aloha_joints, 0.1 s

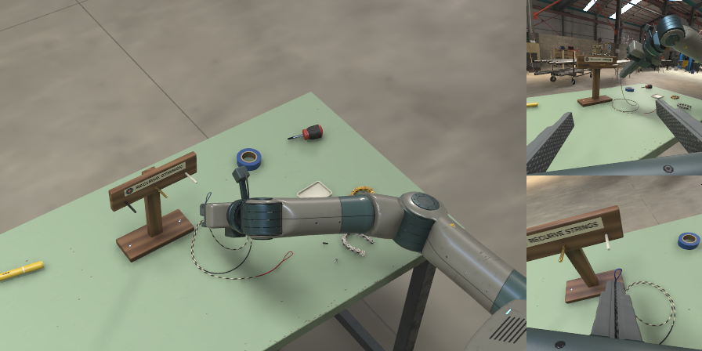R joints 84 6 -72 81 -147 89 90, 823 52 1010, 77 -1 -64, -25 -92 -29, 1. L joints -22 58 28 136 -89 28 -7, 518 334 1012, 79 -61 -7, -58 -78 22, 128. Torso joints 610. Camera -238 720 2421, 55 -42 -72, -58 -81 3
[-0.379, 1.014, 0.481, 2.367, -1.555, 0.484, -0.123, 1.00, 1.459, 0.097, -1.254, 1.422, -2.573, 1.548, 1.563, 0.01, 0.610]

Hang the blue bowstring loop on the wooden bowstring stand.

[-0.379, 1.014, 0.481, 2.367, -1.556, 0.484, -0.123, 1.00, 1.483, 0.125, -1.342, 1.468, -2.628, 1.492, 1.434, 0.00, 0.610]
